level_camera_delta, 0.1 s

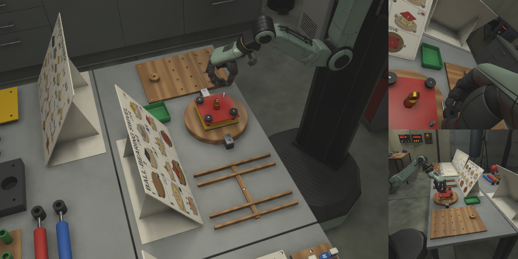R 84 952 1075, 0 100 0, -96 0 28, 20, tips 19 34 149, 30 72 150, 8 74 150, -13 52 68. Base. Camera 1071, -1 75 66, 100 2 0

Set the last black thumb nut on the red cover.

R510516486499492500485t501512497i499494498m500494498r500499500 B500500500
